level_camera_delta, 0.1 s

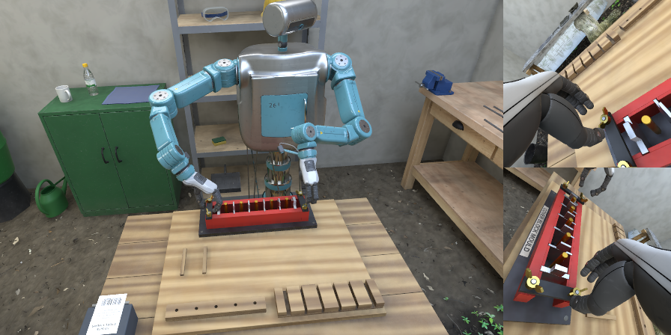R -171 734 858, 0 100 0, 95 0 -32, 36, tips 15 22 124, 21 72 125, 4 73 125. L 175 726 887, 0 100 0, -21 0 98, 36, tips 15 -21 124, 21 -72 125, 4 -72 125. Base. Camera 1716, -2 56 83, 100 3 0

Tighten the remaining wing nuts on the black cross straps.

R500500499500500500501t499500500i500501500m500500500 L500505495500491500501t500500501i500500500m500500500 B500500500
